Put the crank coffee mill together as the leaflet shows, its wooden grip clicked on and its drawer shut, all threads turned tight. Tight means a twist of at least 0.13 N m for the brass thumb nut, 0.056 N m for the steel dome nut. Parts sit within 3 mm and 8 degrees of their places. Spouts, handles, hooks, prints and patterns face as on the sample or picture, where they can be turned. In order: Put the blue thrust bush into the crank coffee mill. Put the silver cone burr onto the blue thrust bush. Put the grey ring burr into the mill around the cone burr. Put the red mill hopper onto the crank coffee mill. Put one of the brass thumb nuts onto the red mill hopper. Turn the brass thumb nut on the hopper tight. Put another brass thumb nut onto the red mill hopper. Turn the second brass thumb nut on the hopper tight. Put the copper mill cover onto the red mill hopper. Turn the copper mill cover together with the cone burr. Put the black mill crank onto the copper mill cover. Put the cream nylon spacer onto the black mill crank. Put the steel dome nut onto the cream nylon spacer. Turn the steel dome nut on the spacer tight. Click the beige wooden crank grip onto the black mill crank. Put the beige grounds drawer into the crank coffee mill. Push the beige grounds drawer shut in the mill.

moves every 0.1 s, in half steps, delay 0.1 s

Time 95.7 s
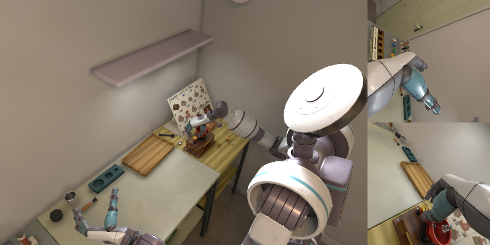C539 R527760543490599510401490502033t521531654i534585655m509584654e658755514 L430684368460489591587464534119t521514652i530370654m506370654e547773322

R503526500
R500516500
R500508500
hold
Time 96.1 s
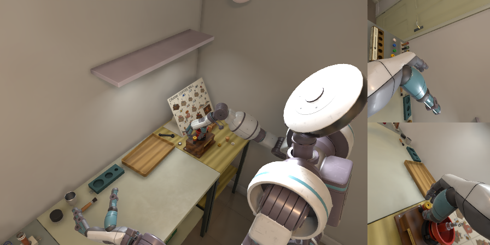C539 R528764543489599510401489499034t521531654i534585655m509584654e660756513 L430685368460489591587464534119t521514652i530370654m506370654e547773322

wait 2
Rt501505500i500496500m500497501
Rt501506500i500494500m500496501
Rt501506500m500495500
Rt500505500i500494500m500494500
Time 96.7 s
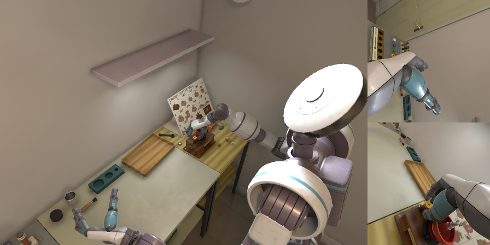C539 R528764543489599510401489499027t521534654i534582655m509582655e660756513 L430685368460489591587464534119t521514652i530370654m506370654e547773322

Rt500505500i500494500m500494500
Rt500505500i500494500m500495500
Rt500501500m500494500
Rt500507498i499496499m500497499
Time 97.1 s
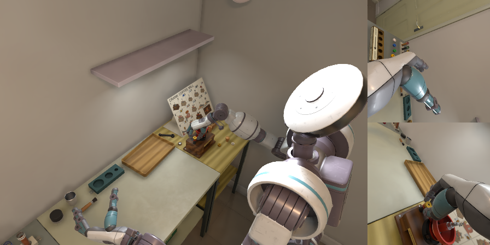C539 R528764543489599510401489499017t522538654i534576655m509576655e660756513 L430685368460489591587464534119t521514652i530370654m506370654e547773322

Rt501519494i498491497m499492496
Rt503530488i497486494m499488493
R500500500500508500500t502524492i498488496m499490495
R500498500499522502500t502525491i498487495m499489495
R498498499500532500500t503528490i497485495m499488495
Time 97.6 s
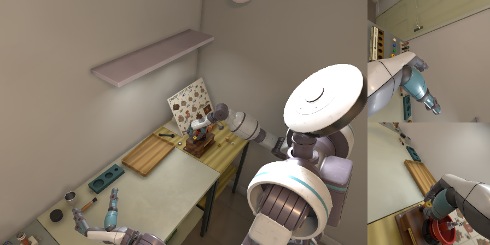C539 R528764543490599510401490501013t522541653i534574655m509573654e660756513 L430685368460489591587464534119t521514652i530370654m506370654e547773322

R498498499500536500500
R497498500500536500500t504525491i497487495m500489495
R497498500500536500500t506526491i497487495
R497498500503538500500t508529489i497486495m500487494
